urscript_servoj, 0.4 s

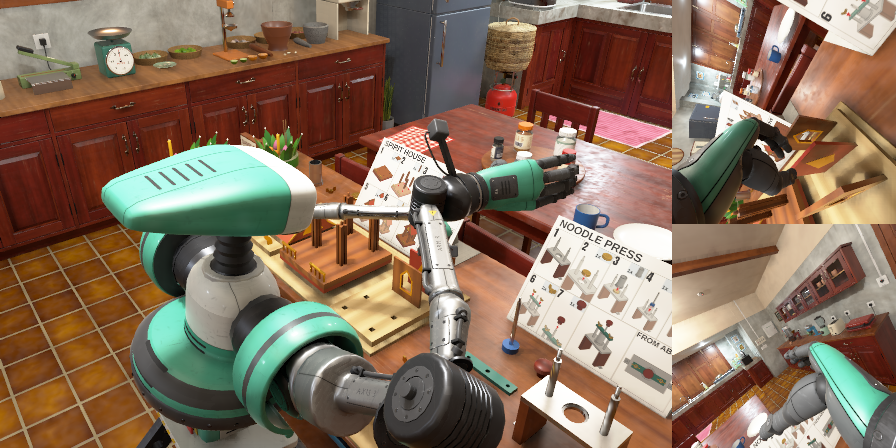R joints 12 118 37 132 52 -66 151, 478 -234 597, 90 38 -20, 43 -86 29, 96, tips 15 -12 123, 21 106 124, 4 106 125, -13 107 122, -28 104 102. L joints 84 22 -76 74 31 -90 41, 653 152 164, -2 47 -88, -100 -4 0, 23, tips 15 -28 125, 23 -66 126, 6 -66 125, -10 -40 66, -21 -39 60. Torso joints 252. Base. Camera -274 -742 986, 50 70 -51, 82 -58 0
servoj([0.2141, 2.0512, 0.6461, 2.3055, 0.9084, -1.1588, 2.6279]) # right
rq_move(0) # right
set_thumb([0.015, -0.012, 0.123]) # right
set_index([0.021, 0.106, 0.124]) # right
set_middle([0.004, 0.106, 0.125]) # right
set_ring([-0.013, 0.107, 0.122]) # right
set_little([-0.028, 0.104, 0.102]) # right
servoj([1.4666, 0.3780, -1.3206, 1.2926, 0.5420, -1.5742, 0.7070]) # left
rq_move(194) # left
set_thumb([0.015, -0.028, 0.125]) # left
set_index([0.023, -0.066, 0.126]) # left
set_middle([0.006, -0.066, 0.125]) # left
set_ring([-0.010, -0.040, 0.066]) # left
set_little([-0.021, -0.039, 0.060]) # left
set_torso([0.252])
set_base([0.000, 0.000, 0.0000])

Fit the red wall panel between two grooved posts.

servoj([1.4176, 0.3784, -1.3327, 1.2826, 0.5167, -1.5347, 0.7332]) # left
set_middle([0.006, -0.066, 0.126]) # left
set_little([-0.021, -0.039, 0.059]) # left
set_base([0.000, 0.000, 0.0001])
